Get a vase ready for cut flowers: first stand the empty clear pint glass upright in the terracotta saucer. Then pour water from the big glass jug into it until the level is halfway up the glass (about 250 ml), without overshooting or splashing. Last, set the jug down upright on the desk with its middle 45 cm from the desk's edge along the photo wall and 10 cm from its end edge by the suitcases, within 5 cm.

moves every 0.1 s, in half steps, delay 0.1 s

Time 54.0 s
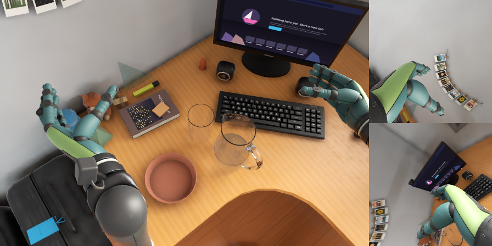C563 R572637349415506552550540577096t515488623i521606624m504606625r487607622l472604602e644695285 L457611325507500600599489493096t515512623i521394624m504394625r487393622l472396602e478693258

hold
Rt507504501i500503499m500501500
Rt537527501i501509496m500509499r500504499
Rt558557487i503525486m500522495r499513495l497504497
Rt552583467i505531479m500539482r497528485l494509493
Rt513589453i505531475m500536479r495531480l490516486
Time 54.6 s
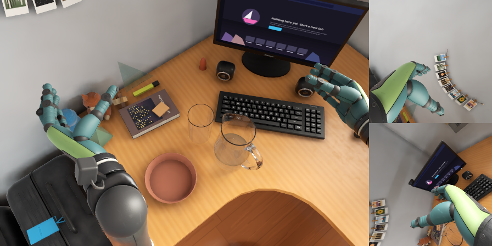C563 R572637349415506552550540577090t550510624i522614621m504616624r487611620l471605602e644695285 L457611325507500600599489493096t515512623i521394624m504394625r487393622l472396602e478693258

Rt487564462l491516485
Ri501505495m501507493r498510491l494508492
Rt488510495i500498502m501500500l497503496
Ri498478515m501488509r500496503l499500499
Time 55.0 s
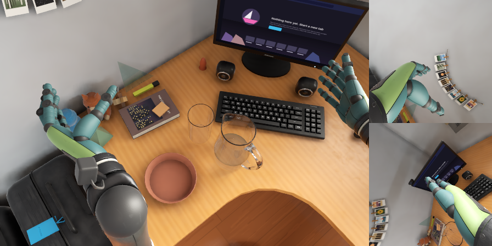C563 R572637349415506552550540577034t564598577i527644597m504651604r483642601l462618591e644695285 L457611325507500600599489493096t515512623i521394624m504394625r487393622l472396602e478693258

Rt501498502i497456514m500464515r502477513l501492504
Rt504496503i497446504m500445509r503454512l504473508
Rt505495503i498459493m500451500r503451504l506458502
Rt504497501m500468492r502462495l505464495
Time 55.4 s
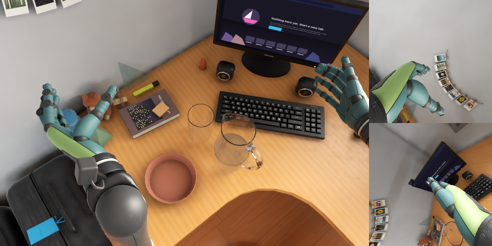C563 R572637349415506552550540577000t562598578i523592611m505605619r485608614l464599600e644695285 L457611325507500600599489493096t515512623i521394624m504394625r487393622l472396602e478693258

Rr501481494
Rt501499500
Rt500499501r500496497l500496497
R503508503503500499500 L500508504498500499500
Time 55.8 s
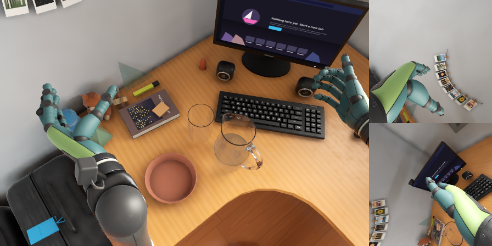C563 R572637349415506552550540577000t565596579i523581605m505584611r486581608l468571593e644695285 L457611325507500600599489493096t515512623i521394624m504394625r487393622l472396602e478693258

R509520510507500499500 L499520513496500500500
R517540522512502498500 L497542527490500502500
R524562536519502497500 L495564542486500503500
R531580546526504496500e559516412 L497582547483500504500e520526458
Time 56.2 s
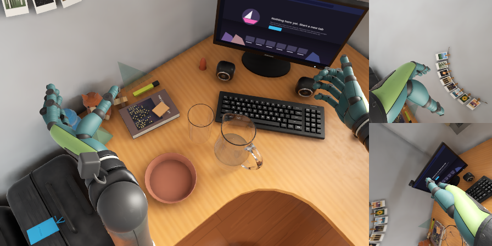C563 R574641352415504552550536579000t565595580i523581605m505584611r486579605l468568591e648697279 L456616328507504600599490493096t515512623i521394624m504394625r487393622l472396602e480695255

R536588548530504495500 L503592543482500506500e520526452
R538590549530504495500 L508598532483500504500e526526448
R537592551529504497500 L517600522481500503500e532526446
R537592551529502497500 L523602512481498505500e534524445
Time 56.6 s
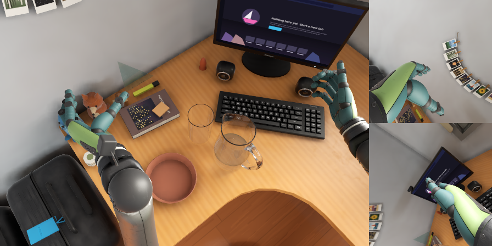C563 R582661364416495555554515583000t565595580i523581605m505584611r486579605l468568591e658700258 L457639338507519598600492495096t515512623i521394624m504394625r487393622l472396602e487702242

R536590548528504495500 L527600503482498506500e536522441
R525586533526508496500 L531600494483500504500e536520435
R506580511520512498500 L535598484481500503500e514512426
R483568480511518500500 L539594475481500503500e500504424
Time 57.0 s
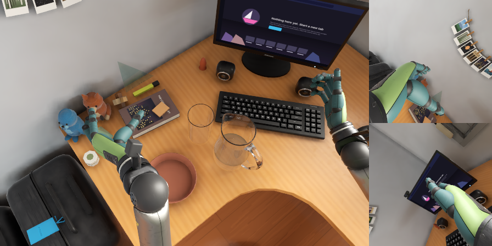C563 R588678372418487555556498583000t565595580i523581605m505584611r486579605l468568591e648705250 L463659338505531595600495496096t515512623i521394624m504394625r487393622l472396602e493705232

R460558450503526503500 L539592471481500503500e512504427
R462538451498522504500 L530568476486500503500e520504448
R482516477499512502500 L514532488
Re492498494 L504506500
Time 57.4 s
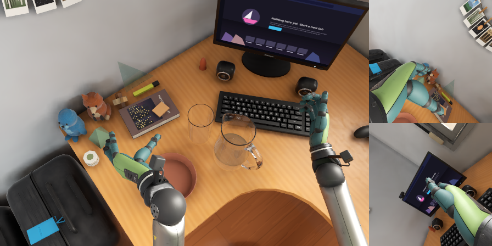C563 R583690365428484567569495573000t565595580i523581605m505584611r486579605l468568591e612707232 L471679332504543590600497497096t515512623i521394624m504394625r487393622l472396602e496707217

R499498502500500500500
hold
R500498500
Re510502502 L500500500
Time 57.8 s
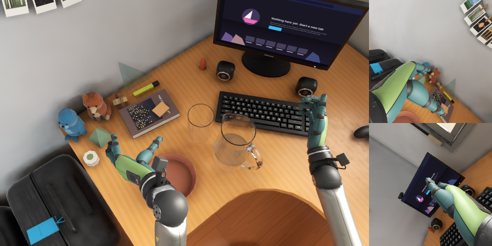C563 R583690365428484568569495572000t565595580i523581605m505584611r486579605l468568591e613707232 L471679332504543590600497497096t515512623i521394624m504394625r487393622l472396602e496707217

hold
hold
Re508502501
hold
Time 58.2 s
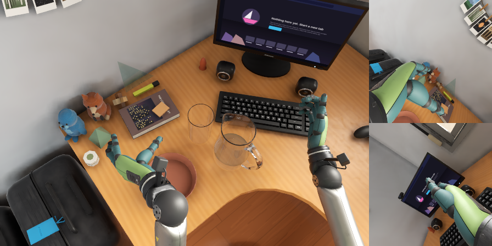C563 R583690365428484567569495572000t565595580i523581605m505584611r486579605l468568591e614708232 L471679332504543590600497497096t515512623i521394624m504394625r487393622l472396602e496707217

Re510502502
hold
Re510502502
hold
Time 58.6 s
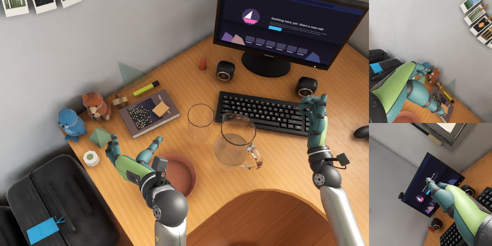C563 R583690365428484567569495572000t565595580i523581605m505584611r486579605l468568591e616708233 L471679332504543590600497497096t515512623i521394624m504394625r487393622l472396602e496707217

R502500501e512502503
Re514502504
Re516502504
Re522502505
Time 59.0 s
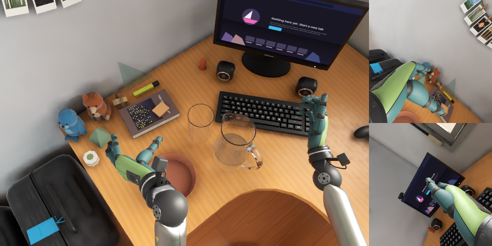C563 R583690365428484567569495572000t565595580i523581605m505584611r486579605l468568591e619708233 L471679332504543590600497497096t515512623i521394624m504394625r487393622l472396602e496707217

Re529502508
Re540502513
Re555500519
Re573498529
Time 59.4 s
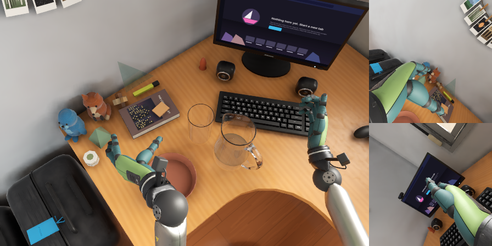C563 R583690365428484567569495572000t565595580i523581605m505584611r486579605l468568591e625708235 L471679332504543590600497497096t515512623i521394624m504394625r487393622l472396602e496707217

R492508488497506501500e559496519 L507514494497500501500
R468528458497520503500e511498485 L523548477490500502500e508498460
R444544428496530505500e478500469 L537576459483500504500e501492437
R436548416498532506500e472500475 L541584450479500504500e503490432
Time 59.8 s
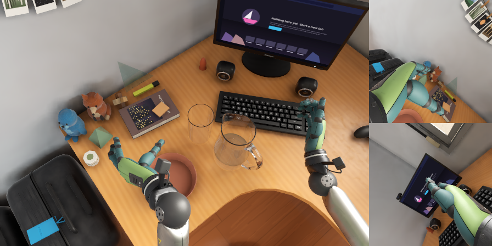C563 R580693361433484572573496568000t565595580i523581605m505584611r486579605l468568591e635708237 L473683330504546589600497497096t515512623i521394624m504394625r487393622l472396602e497706213

R440546422498532504500e473502493 L544580449479500504500e517490435
R441544425497532503500e468502504 L544578443479500504500e527490436
R449536435497526503500e459502500 L542574437476500505500e516484437
R464524456498518504500e458500491 L540570432476500505500e508482440
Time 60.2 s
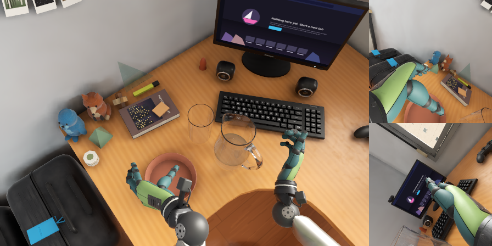C563 R567704343455485588589501546000t565595580i523581605m505584611r486579605l468568591e626708234 L483704316502561579600501497096t515512623i521394624m504394625r487393622l472396602e500703195

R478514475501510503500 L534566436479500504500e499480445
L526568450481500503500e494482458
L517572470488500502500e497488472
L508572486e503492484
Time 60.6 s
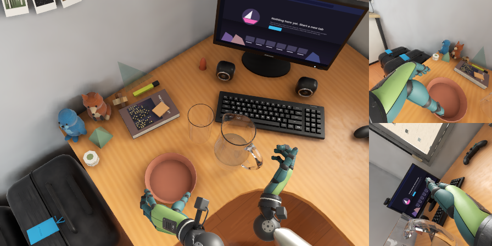C563 R563707338461484591592502540000t565595580i523581605m505584611r486579605l468568591e622708233 L490717304500571570600503497096t515512623i521394624m504394625r487393622l472396602e500700187

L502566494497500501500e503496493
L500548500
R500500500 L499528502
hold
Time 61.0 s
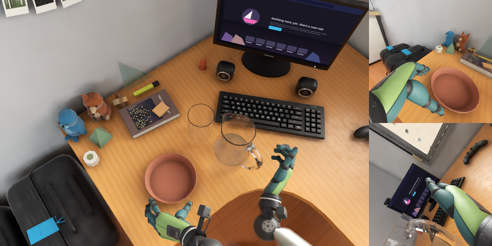C563 R563707338461484591592502540000t565595580i523581605m505584611r486579605l468568591e623708233 L491732302499573568600504497096t515512623i521394624m504394625r487393622l472396602e501699185

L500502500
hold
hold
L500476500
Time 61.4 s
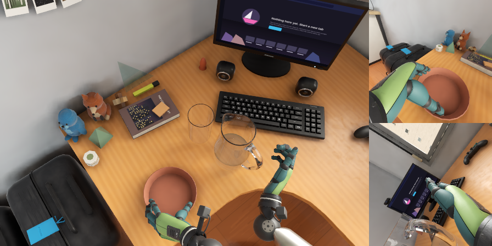C563 R563707338461484591592502540000t565595580i523581605m505584611r486579605l468568591e623708233 L491732302499573568600504497096t515512623i521394624m504394625r488392621l472396602e501699185

L499454502501502498500r500502501
L492454499501510498500
L486464498500518500500e445482487
L479478498500526500500e421470481
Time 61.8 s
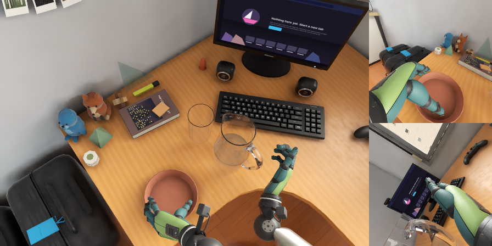C563 R563707338461484591592502540000t565595580i523581605m505584611r486579605l468568591e623708233 L490725302501573568600503494096t515512623i521394624m504394625r488393622l472396602e499698184

L474492495500532500500e408456476
L472500495500536500500e402446475
L474502495500536500500e401440482
L473502497500536500500e404434490
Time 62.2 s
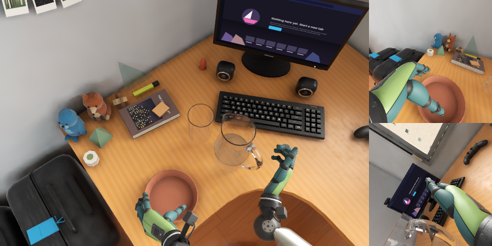C563 R563707338461484591592502540000t565595580i523581605m505584611r486579605l468568591e623708233 L485722301519573566595503469096t515512623i521394624m504394625r488394622l472396602e475686179

L473500497500536500500e407428495
L473500497500534500500e410424503
L474500495500534500500
L473500497500536500500
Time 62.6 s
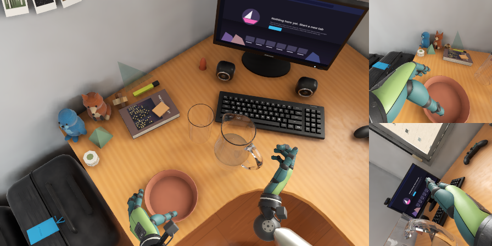C563 R563707338461484591592502540000t565595580i523581605m505584611r486579605l468568591e623708233 L480722300536573558583503445096t515512623i521394624m504394625r488394622l472396602e456670179

L473502497500536500500
L473502497500534500500
L473500497500534500500
L473500497500534500500
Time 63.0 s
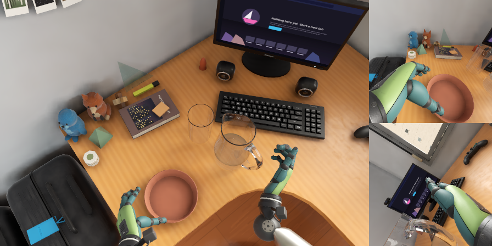C563 R563707338461484591592502540000t565595580i523581605m505584611r486579605l468568591e623708233 L475722299548573548568503427096t515512623i521394624m504394625r488394622l472396602e445657183

L475506498500532500500
L482528501500524500500
L493552501500514500500
L503560508
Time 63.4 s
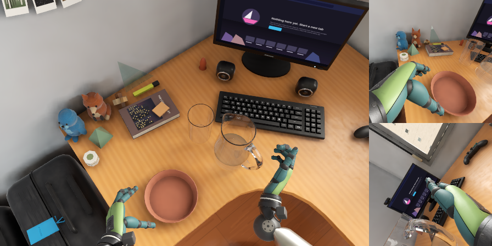C563 R563707338461484591592502540000t565595580i523581605m505584611r486579605l468568591e623708233 L470725299558573536550503413096t515512623i521394624m504394625r488394622l472396602e437647190

L509560515
L517544522499500502500
L521528526
L522514529
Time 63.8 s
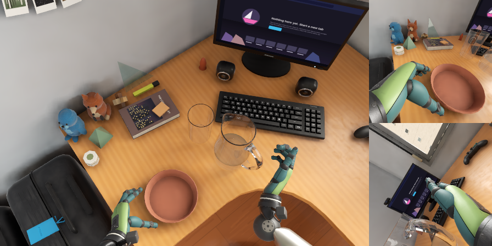C563 R563707338461484591592502540000t565595580i523581605m505584611r486579605l468568591e622708233 L472737302559573534547503412096t515512623i521394624m504394625r488394622l472396602e439657195

L522504529
L519500526
L516498520
L509500510
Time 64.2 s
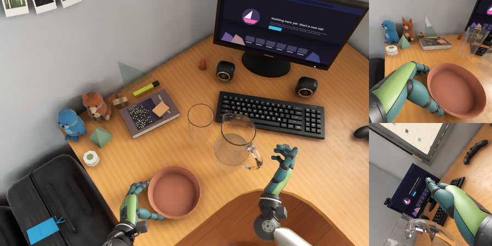C563 R563707338461484591592502540000t565595580i523581605m505584611r486579605l468568591e622708233 L477739308559573534547503412096t514513623i521394624m504394625r488394622l472396602e439661200

hold
Lt502499501
hold
L501500503t501499500
L509500510
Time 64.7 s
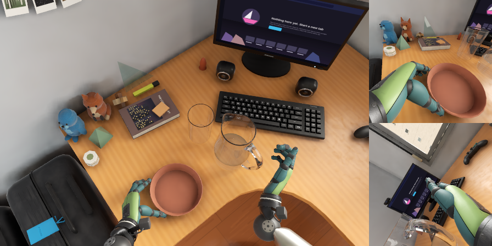C563 R563707338461484591592502540000t565595580i523581605m505584611r486579605l468568591e623708233 L478739309559573534547503412096t515512623i521394624m504394625r488394622l472396602e439662202

L514498519
L516498520
L513500516
hold
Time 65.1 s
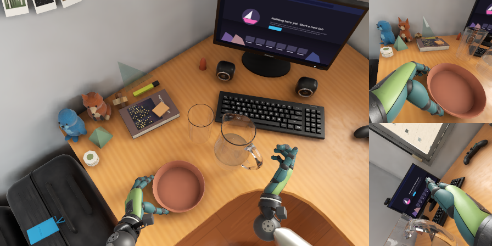C563 R563707338461484591592502540000t565595580i523581605m505584611r486579605l468568591e623708233 L481739312559573534547503412096t514513623i521394624m504394625r488394622l472396602e440664205

L501498503
L494492493t502499501
L490484487
L491476490t500499500
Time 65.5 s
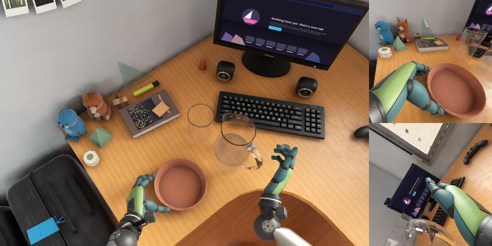C563 R563707338461484591592502540000t565595580i523581605m505584611r486579605l468568591e623708233 L481738313559573534547503412096t515512623i521394624m504394625r488394622l472396602e439663205

L496464494t499500500
L495444496e476448501
L499426497e471434503
L507418509501496498500e475440509
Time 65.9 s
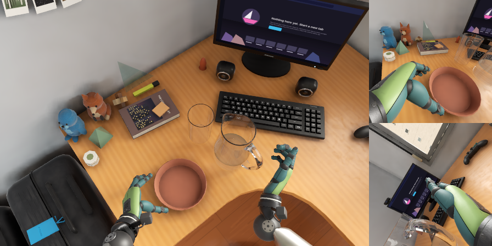C563 R563707338461484591592502540000t565595580i523581605m505584611r486579605l468568591e623708233 L479730311559573534548503412096t515512623i521394624m504394625r488394622l472396602e436656203

L517422522501490498500
L525424543502482496500
L535430556500478496500
L541430563500476496500
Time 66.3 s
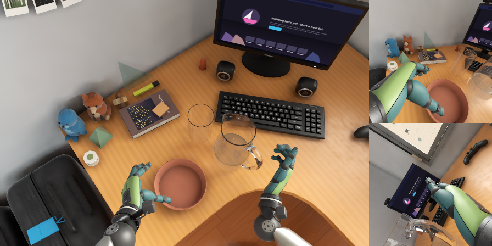C563 R563707338461484591592502540000t565595580i523581605m505584611r486579605l468568591e623708233 L482712316557572539554503416096t515512623i521394624m504394625r488394622l472396602e432648206

L542430564502476496500
L542434564502476496500
L540442565501476498500
L541466567501478498500e552584581
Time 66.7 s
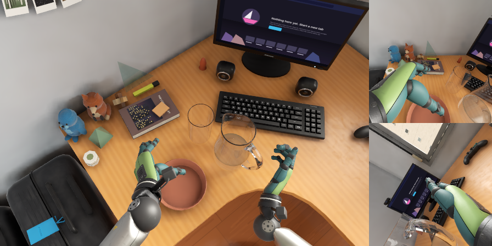C563 R563707338461484591592502540000t565595580i523581605m505584611r486579605l468568591e622708233 L491697330551570550569501427096t515512623i521394624m504394625r488394622l472396602e437662217

L543496568501480498500e561580581
L543520568501482498500e569574573
L542534566501486498500
L533532551501490498500
